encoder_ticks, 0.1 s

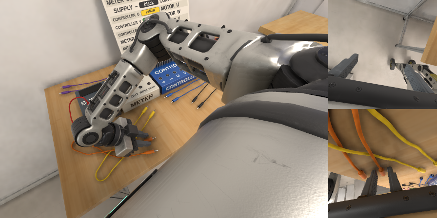R joints 81 11 -119 101 92 -97 26, 281 -132 16, -25 -58 -77, 92 -39 0, 25. L joints -25 66 52 127 83 -111 11, 294 429 216, 20 -3 -98, -15 -99 0, 110. Torso joints 477. Base. Head -43 54. Camera 93 -49 480, 43 -39 -81, -68 -73 0
2974,2176,693,3199,3097,940,2340,25,1763,2800,2636,3489,2998,788,2169,110,477,0,0,2048,1562,2667

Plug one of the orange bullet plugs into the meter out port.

2973,2175,693,3200,3097,940,2341,0,1763,2801,2636,3489,2998,788,2169,110,477,0,0,2048,1563,2667
